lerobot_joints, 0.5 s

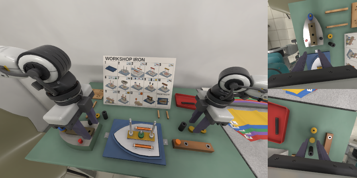R joints 98 58 -97 116 -86 88 -32, 406 -247 44, 0 0 -100, -100 -1 0, 38. L joints 126 55 -109 135 -68 82 -14, 304 194 112, 0 -3 -100, 100 1 0, 50. Torso joints 264. Base. Camera 155 11 444, 77 9 -63, 12 -99 0
{"right_j1.pos": 98.5, "right_j2.pos": 57.7, "right_j3.pos": -97.3, "right_j4.pos": 116.2, "right_j5.pos": -85.9, "right_j6.pos": 87.7, "right_j7.pos": -32.5, "right_grip.pos": 29, "left_j1.pos": 125.7, "left_j2.pos": 55.4, "left_j3.pos": -109.4, "left_j4.pos": 135.1, "left_j5.pos": -68.1, "left_j6.pos": 82.4, "left_j7.pos": -14.4, "left_grip.pos": 39, "t1.pos": 264.0, "forward.pos": 0.0, "left.pos": 0.0, "turn_left.pos": 0.0}

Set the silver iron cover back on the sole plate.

{"right_j1.pos": 98.5, "right_j2.pos": 57.7, "right_j3.pos": -97.3, "right_j4.pos": 116.1, "right_j5.pos": -85.9, "right_j6.pos": 87.8, "right_j7.pos": -32.5, "right_grip.pos": 29, "left_j1.pos": 127.6, "left_j2.pos": 71.1, "left_j3.pos": -113.5, "left_j4.pos": 132.2, "left_j5.pos": -73.0, "left_j6.pos": 91.8, "left_j7.pos": -30.7, "left_grip.pos": 39, "t1.pos": 263.6, "forward.pos": 0.0, "left.pos": 0.0, "turn_left.pos": 0.0}
